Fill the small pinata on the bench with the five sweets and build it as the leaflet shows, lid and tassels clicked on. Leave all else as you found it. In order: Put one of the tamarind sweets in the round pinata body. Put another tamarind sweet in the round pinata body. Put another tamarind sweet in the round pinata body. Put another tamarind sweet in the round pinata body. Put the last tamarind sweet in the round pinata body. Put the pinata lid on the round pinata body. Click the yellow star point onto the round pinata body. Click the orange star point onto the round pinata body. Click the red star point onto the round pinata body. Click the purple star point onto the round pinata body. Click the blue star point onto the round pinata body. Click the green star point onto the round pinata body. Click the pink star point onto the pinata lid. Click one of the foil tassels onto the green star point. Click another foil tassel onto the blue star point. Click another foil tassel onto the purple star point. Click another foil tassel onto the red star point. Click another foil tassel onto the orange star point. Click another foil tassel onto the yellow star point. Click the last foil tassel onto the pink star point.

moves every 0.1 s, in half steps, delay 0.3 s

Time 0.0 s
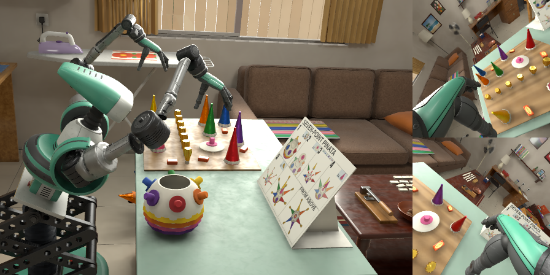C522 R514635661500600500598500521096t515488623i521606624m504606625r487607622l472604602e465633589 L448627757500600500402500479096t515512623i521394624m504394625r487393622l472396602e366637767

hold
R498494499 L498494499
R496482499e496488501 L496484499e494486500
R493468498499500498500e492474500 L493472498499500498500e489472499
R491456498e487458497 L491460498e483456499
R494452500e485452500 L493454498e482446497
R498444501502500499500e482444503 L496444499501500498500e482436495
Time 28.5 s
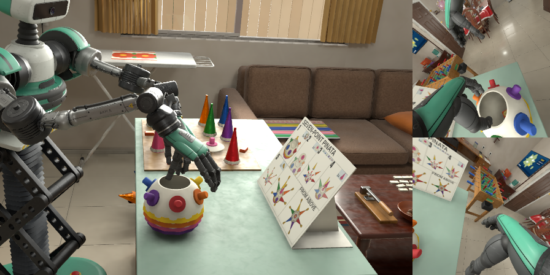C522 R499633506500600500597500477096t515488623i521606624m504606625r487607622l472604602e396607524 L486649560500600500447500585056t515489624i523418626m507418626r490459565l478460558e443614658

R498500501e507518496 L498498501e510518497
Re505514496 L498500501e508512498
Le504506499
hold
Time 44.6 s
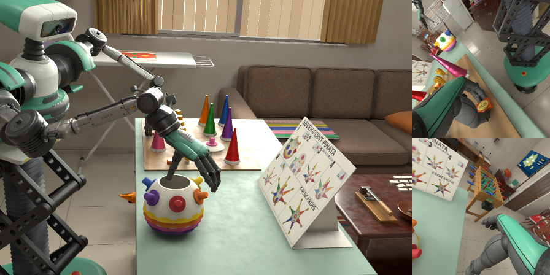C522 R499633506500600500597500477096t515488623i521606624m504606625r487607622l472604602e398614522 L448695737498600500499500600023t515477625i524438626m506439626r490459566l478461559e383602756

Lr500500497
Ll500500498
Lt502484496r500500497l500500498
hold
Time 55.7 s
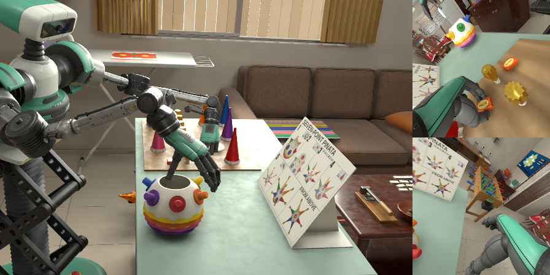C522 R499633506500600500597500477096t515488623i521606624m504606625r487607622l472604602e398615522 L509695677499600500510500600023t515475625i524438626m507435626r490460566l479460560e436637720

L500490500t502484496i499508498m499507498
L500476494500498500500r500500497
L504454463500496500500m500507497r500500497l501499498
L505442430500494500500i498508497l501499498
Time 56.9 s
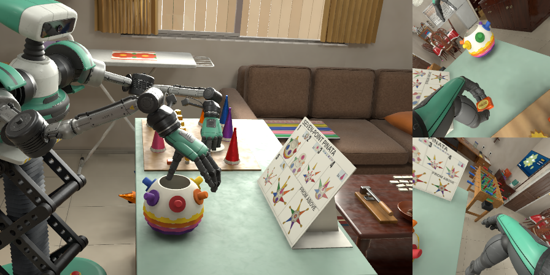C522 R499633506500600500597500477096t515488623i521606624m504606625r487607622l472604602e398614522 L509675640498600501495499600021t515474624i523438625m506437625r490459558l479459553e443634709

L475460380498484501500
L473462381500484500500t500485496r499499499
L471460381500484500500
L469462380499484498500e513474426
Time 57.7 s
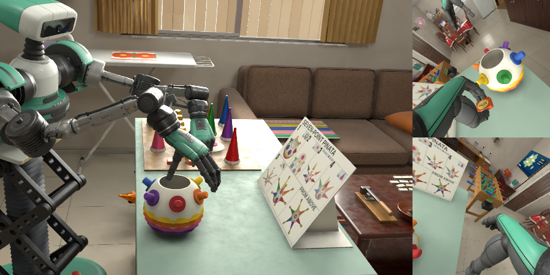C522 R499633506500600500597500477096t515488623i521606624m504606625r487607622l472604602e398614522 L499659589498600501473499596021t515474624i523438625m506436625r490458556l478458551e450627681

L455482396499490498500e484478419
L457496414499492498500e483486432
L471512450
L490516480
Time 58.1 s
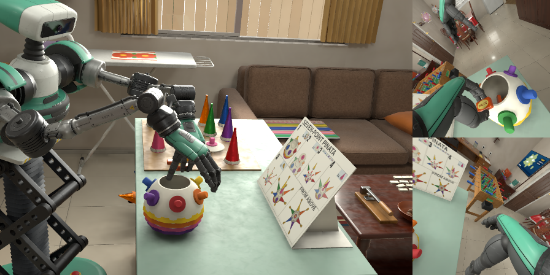C522 R500633506500600500597500477096t515488623i521606624m504606625r487607622l472604602e398614522 L490653566499600501465499594021t515474624i523438625m506436625r490458556l478458551e448621663

L501512498
L500504500498500501500
L498500501
hold
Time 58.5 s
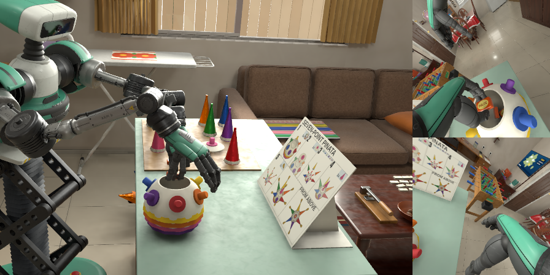C522 R500633506500600500597500477096t515488623i521606624m504606625r487607622l472604602e398614522 L487656559499600501463499593021t515474624i523438625m506436625r490458556l478458551e446621658

hold
hold
L499500502
L499500502
hold
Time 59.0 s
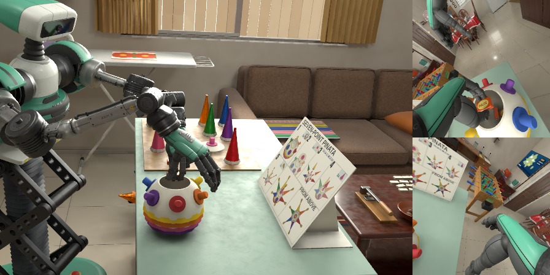C522 R499633506500600500597500477096t515488623i521606624m504606625r487607622l472604602e398614522 L486656559499600500463499593021t515474624i523438625m506436625r490458556l478458551e446622658

L501500502
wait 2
L501512502
L501528502
L501538502
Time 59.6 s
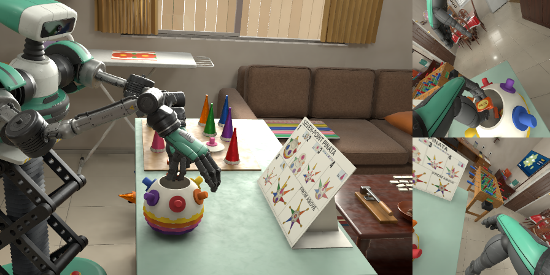C522 R499633506500600500597500477096t515488623i521606624m504606625r487607622l472604602e398614522 L486656559499600500463499593021t515474624i523438625m506436625r490458556l478458551e447622658

L500536500
L500524500
hold
hold
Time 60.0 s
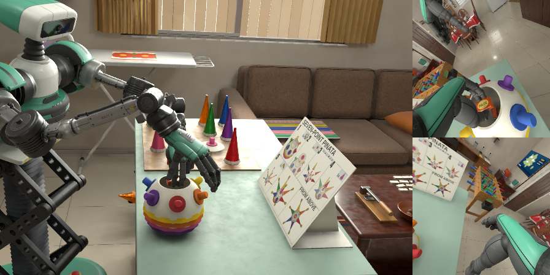C522 R499633506500600500597500477096t515488623i521606624m504606625r487607622l472604602e398614522 L486663559498600500463499593021t515474624i523438625m506436625r490458556l478458551e446625659

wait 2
Lt501489497i499506498m500505498
L500494500t500496499i500502499m500502499
L500486500t500501500i500499500m500499500
L499474504t500501500i500498500
L495462528499502498500t500502500i500498500m500498500
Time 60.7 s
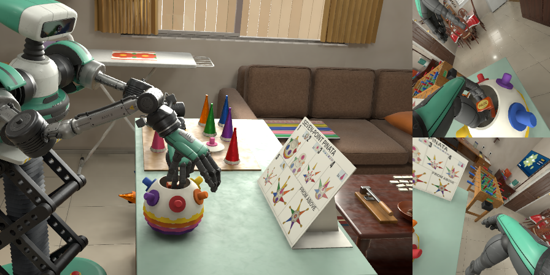C522 R499633506500600500597500477096t515488623i521606624m504606625r487607622l472604602e398614522 L487664559499600500463499593022t515474624i523438625m507436625r490458556l478458551e446626659

L493456558501504498500t500502500i500498500m500497500
L492474591501508498500t500505500i500493500m500493500r500501501l500501501e522504594
L490498615501510498500t500510500i500487500m500488500r501503503
L488516628501512496500t500512500i500484500m500486500r500502506l501502505
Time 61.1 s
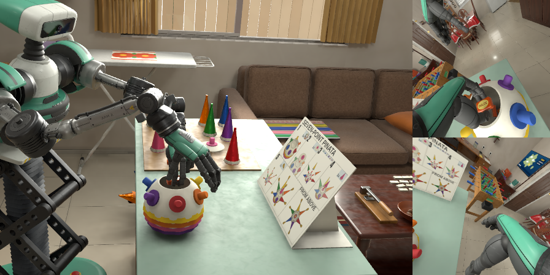C522 R499633506500600500597500477096t515488623i521606624m504606625r487607622l472604602e398614522 L486658563500600500464500593026t514476624i524436625m507434625r490458556l478458551e448625665

L488520628501514496500t501508500m500490500l501501504
L485524627503516495500l501502504
L487526626503516495500r500500502l500501505
L487528626503516497500r500500502e463506614
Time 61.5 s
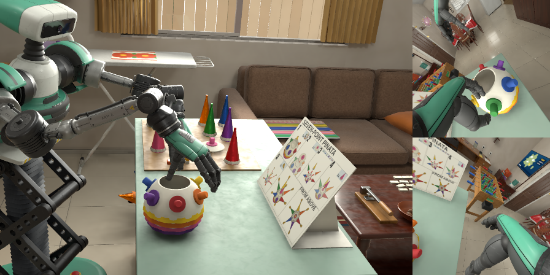C522 R500633507500600500597500477096t515488623i521606624m504606625r487607622l472604602e398615522 L484658586504600500470501596050t514486624i524422625m507421625r490460560l478460554e449629690

L487528626503516497500r500500502e454498612
L487528626503516495500r500500502
L487530626503516495500r500500502
L487530626501516496500r500500502
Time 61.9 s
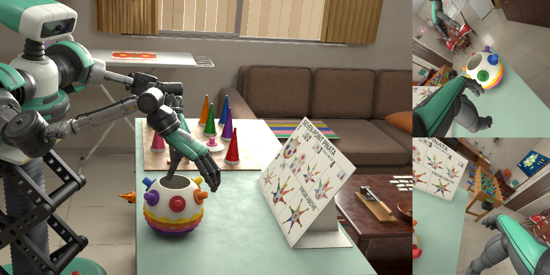C522 R499633506500600500597500477096t515488623i521606624m504606625r487607622l472604602e398614522 L482663612508600500481501598055t515488624i524419625m507418625r490460563l478461559e442631714

L487532624501516496500
L489536624503514495500
L490538621503512495500
L491542608501510498500
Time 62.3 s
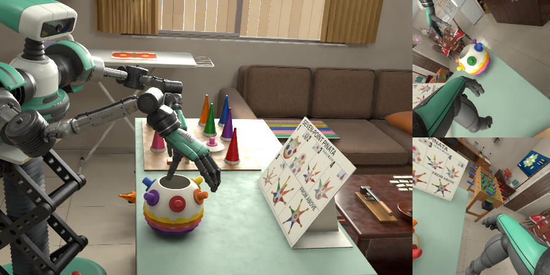C522 R499633506500600500597500477096t515488623i521606624m504606625r487607622l472604602e398614522 L479669638512599500492501600055t515488624i524419625m507418625r490460566l478461560e428629734

L492544590501508498500
L499538554502506499500
L500528523
L501516504
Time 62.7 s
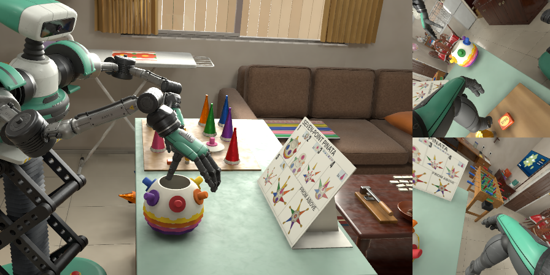C522 R499633507500600500597500477096t515488623i521606624m504606625r487607622l472604602e398614522 L477677661516599500501500600055t515488624i524419625m507418625r490460566l478461560e414622746

L500506500500500500500
hold
hold
L501512498t500497500i500503500m500503500
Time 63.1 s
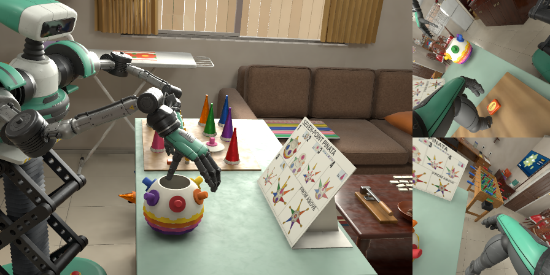C522 R499633506500600500597500477096t515488623i521606624m504606625r487607622l472604602e398614522 L478682666516599500503500600055t515488624i524419625m507418625r490460566l478461560e413622747

L503528497t500495500i500505500m500505500
L503542497t500495500i500505500
L504546499t500495500i500505500m500505500
L502540499499500498500t500496500i500505500m500505500
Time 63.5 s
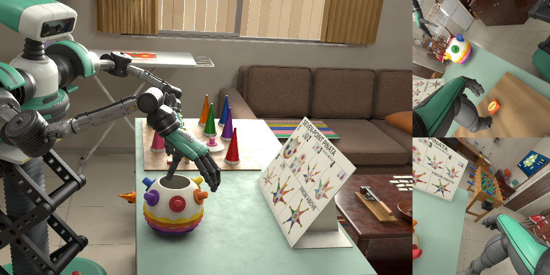C522 R499633506500600500597500477096t515488623i521606624m504606625r487607622l472604602e398614522 L478684666516599500503500600052t515487624i524420625m507420625r490460566l478461560e414623746

L502530501t500496500i500505500m500505500
L501518502t499496500i500505500m500505500
Lt499496500i500505500m500505500
Lt500496500i500505500m500505500
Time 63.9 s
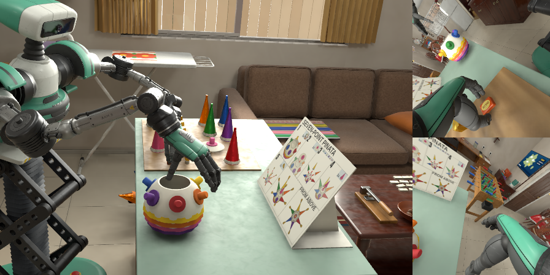C522 R499633506500600500597500477096t515488623i521606624m504606625r487607622l472604602e398614522 L478693666516599500503500600040t516482624i524426625m507426625r490460566l478461560e415626745

Lt500496500i500505500m500505500
Lt500496500i500505500m500505500
Lt500496500i500505500m500505500
Lt500496500i500505500m500505500
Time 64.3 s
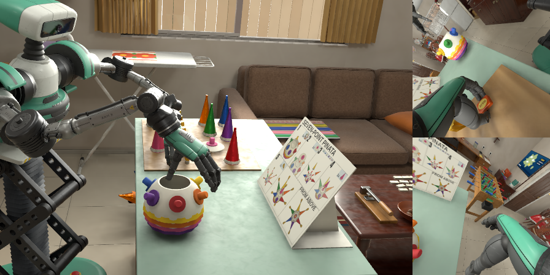C522 R499633506500600500597500477096t515488623i521606624m504606625r487607622l472604602e398614522 L478694666516599500503500600030t515477624i524432625m507432625r490460566l478461560e415626745

Lt500501500i500500499m500505500
L500498500t500496499i500502499m500501499
L500488500t501490498i499504499m500503498r500500498l501499499
L500474494t501484496i499507498m499504497r500500497l501499497
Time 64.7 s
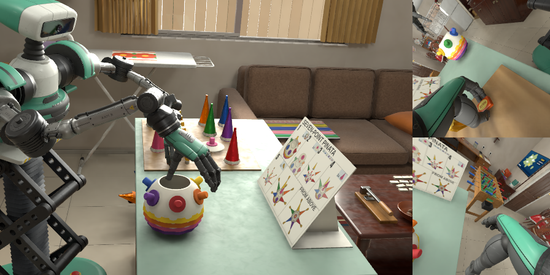C522 R499633506500600500597500477096t515488623i521606624m504606625r487607622l472604602e398614522 L478694666516599500503500600024t515475625i524436626m507437626r490460566l478461560e415626745

L501454466501496502500t501484496i499508498m499506497e513494494
L504440432499492504500m499507497r500500497e533504478
L507438405499490504500i499508498m500507498r500500497l501500498
L509446390499490504500l501500498
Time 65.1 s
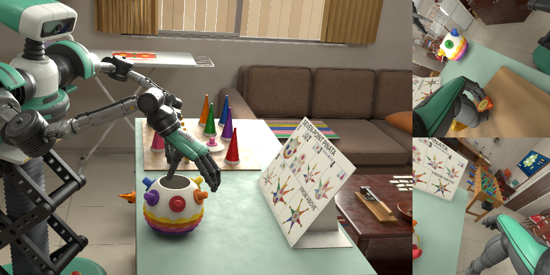C522 R499633507500600500597500477096t515488623i521606624m504606625r487607622l472604602e398614522 L479692665516599500503500600022t515474624i524436625m507437625r490460565l479461558e415626745

L509450383499488504500r500500497l500500498
L508452381499486504500t502485496l500500498
L508452381499486504500r500499497l500500498
L508454381498486507500
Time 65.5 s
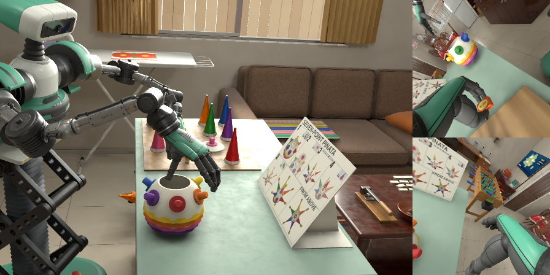C522 R499633506500600500597500477096t515488623i521606624m504606625r487607622l472604602e398614522 L480679645513599500495500600021t514474624i524437625m506438625r490460561l479460555e427631734

L508456379498486507500r500499498l500499498e558498403
L508456379499484504500
L510456379499484504500
L508458379497486505500t503485496r500499499l500499499
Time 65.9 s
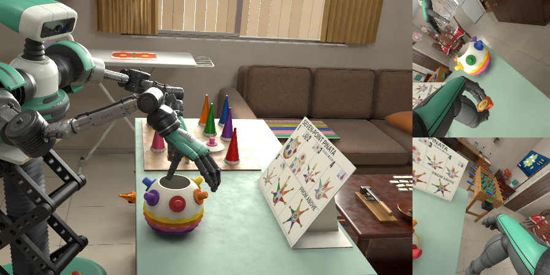C522 R499633506500600500597500477096t515488623i521606624m504606625r487607622l472604602e398614522 L482670620508600501485501599021t514473624i524437625m507438625r490459558l479460553e441633715

L508460379497486505500
L508460379499486504500
L510464379499486504500r499499499
L510468379499488502500
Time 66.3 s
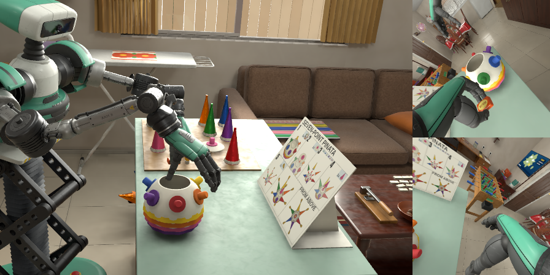C522 R499633506500600500597500477096t515488623i521606624m504606625r487607622l472604602e398614522 L484661595503600501475500597021t515473624i524437625m507438625r490459557l478459552e449630691

L508480388499490502500e487462387
L507494405498492501500
L505510445
L502518479498498499500
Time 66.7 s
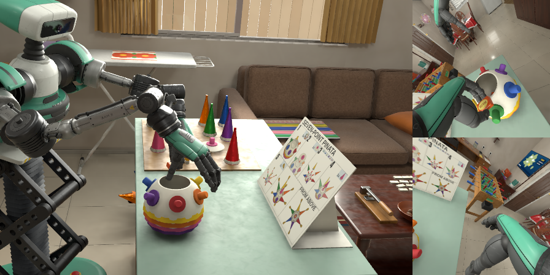C522 R499633506500600500597500477096t515488623i521606624m504606625r487607622l472604602e398614522 L485654569499600501466499594021t515473624i524437625m507438625r490458556l478458551e449623665

L504514501
hold
hold
hold
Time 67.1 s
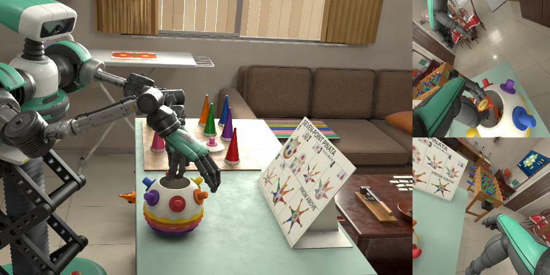C522 R499633506500600500597500477096t515488623i521606624m504606625r487607622l472604602e398614522 L486656559499600501463499593021t515473624i524437625m507438625r489458556l478458551e446622658

L500514500
L500530500
L501540502
L501536502
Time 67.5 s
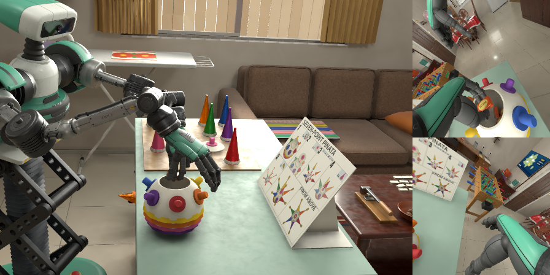C522 R499633506500600500597500477096t515488623i521606624m504606625r487607622l472604602e398614522 L486656559499600500463499593021t515473624i524437625m507438625r489458556l478458551e446622658

L500524500
Lt501486496i498509497r500499500
hold
hold
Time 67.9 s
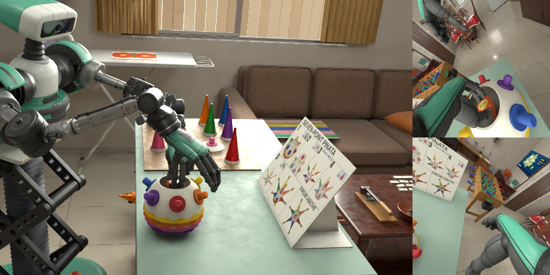C522 R499633506500600500597500477096t515488623i521606624m504606625r487607622l472604602e398614522 L486664559499600500463499593021t515473624i524437625m507438625r489458556l478458551e446626659

hold
Lt501489497i499506498m500504498
L500494500t501496499i500502499m500502499
L500484500t500501500i500499500m500499500
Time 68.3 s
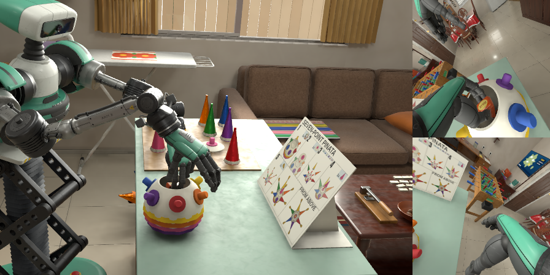C522 R499633506500600500597500477096t515488623i521606624m504606625r487607622l472604602e398614522 L486664559499600500463499593021t515474624i523437625m506438625r490457556l478458551e446626658

L500472506500498500500t500501500i500499500m500499500
L505460532500492500500t500502500i500498500m500498500
L513454563500486500500t500502500i500497500m500497500
L521468598500476500500t500505500i500493500m500493500r500501501l500501501e523496591
L525488620501468502500t500510500i500488500m500487500r500500503l500501504e519504611
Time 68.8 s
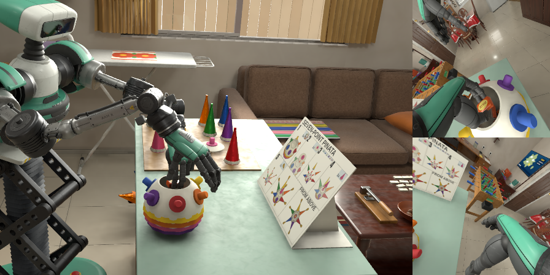C522 R499633506500600500597500477096t515488623i521606624m504606625r487607622l472604602e398614522 L486661559499600500462499593024t515476624i523436625m507437625r490457556l478458551e446625659

L528504629501464502500i500489500m500487500r500501504l500501503
L528508629501462502500t501505500i500492500r501503505l501501505
L528510629502458501500r500502506l501501504
L526512630502456501500l500500503
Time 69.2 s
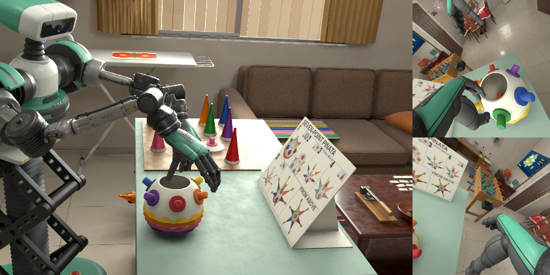C522 R499633506500600500597500477096t515488623i521606624m504606625r487607622l472604602e398614522 L490655577499600500448500585036t514480624i523429625m507430625r490458557l478459552e450624676

L526512630502454501500r500499503l500500502e477502596
L528512629501452502500r500500502e473496590
L528514629501450502500
L528516629502450501500l501500501
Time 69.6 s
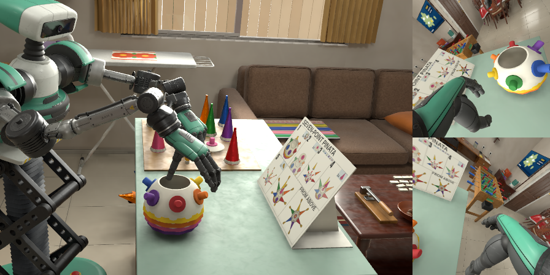C522 R499633506500600500597500477096t515488623i521606624m504606625r487607622l472604602e398614522 L497657607499600500423500564050t515486624i523421625m507421625r490460564l478460558e447627703

L528514629502450501500
L528514629502450501500
L527514627502450499500l500501501
L525516628502450499500e465486553
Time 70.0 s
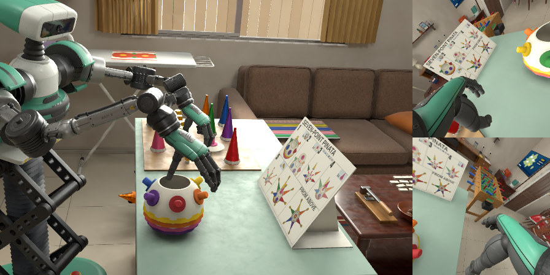C522 R499633506500600500597500477096t515488623i521606624m504606625r487607622l472604602e398614522 L502660634499600499406499533050t515486624i523421625m507421625r490460566l478460559e440627719

L525516628500452500500
L527516627501454502500
L527518627502456501500
L527518627502458499500
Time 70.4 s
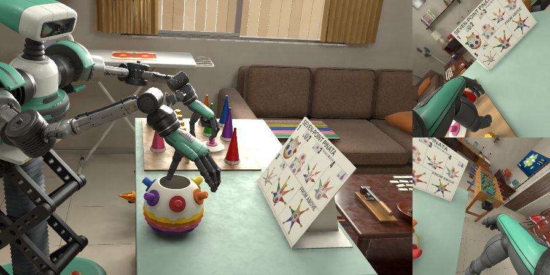C522 R499633506500600500597500477096t515488623i521606624m504606625r487607622l472604602e398615522 L508663661499600499400499497050t515486624i523421625m507421625r490460566l478461560e432625731

L527520627502462499500
L526524624500464500500
L523528612500470500500e482490517
L520532594502476499500
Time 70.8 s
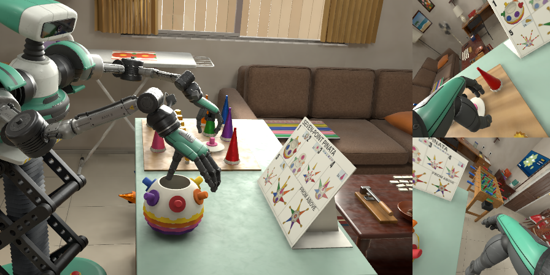C522 R499633506500600500597500477096t515488623i521606624m504606625r487607622l472604602e398615522 L514667687499600499406499467050t515486624i523421625m507421625r490460566l478461560e426624738

L512530557502484499500
L504526522
L499514504
hold
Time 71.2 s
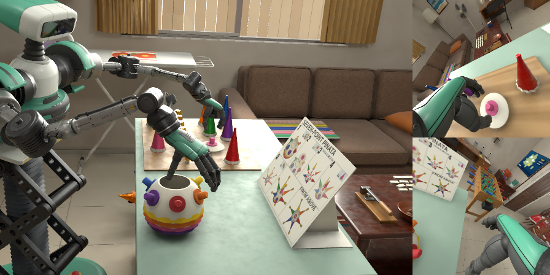C522 R499633507500600500597500477096t515488623i521606624m504606625r487607622l472604602e398615522 L518673709499600499414499449050t515486624i523421625m507421625r490460566l478461560e423623740

hold
hold
hold
hold
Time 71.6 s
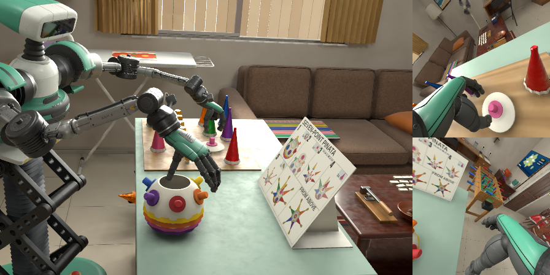C522 R499633506500600500597500477096t515488623i521606624m504606625r487607622l472604602e398615522 L518676710499600499415499447050t515486624i523421625m507421625r490460566l478461560e423623740

L501498498
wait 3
L498516499t500495500i500505500m500505500
L496534499499500498500
L498548501m500505500
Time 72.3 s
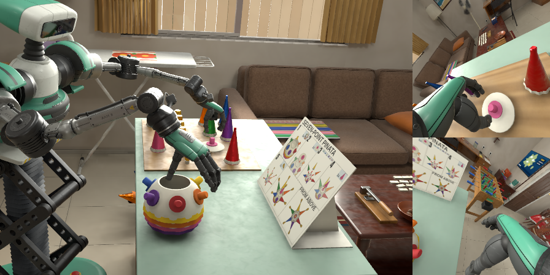C522 R499633506500600500597500477096t515488623i521606624m504606625r487607622l472604602e398615522 L519676710499600500415499447050t515486624i523421625m507421625r490460566l478461560e423623740

L500546500t500496500i500505500m500505500
L500540500t500496500i500505500m500505500
L500530500m500505500
L498518499t499496500i500505500m500505500
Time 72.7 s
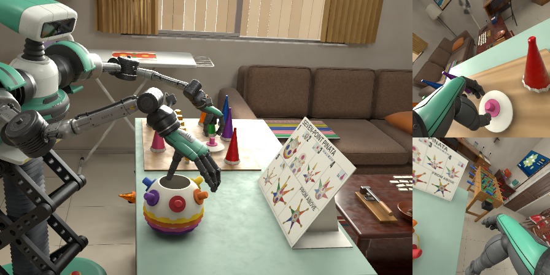C522 R499633506500600500597500477096t515488623i521606624m504606625r487607622l472604602e398615522 L518683710500600499415499447040t515481624i523426625m507426625r490460566l478461560e423625740

Lt499496500i500505500m500505500
Lm500505500
L501498502t500496500i500505500m500505500
Lt500496500i500505500m500505500
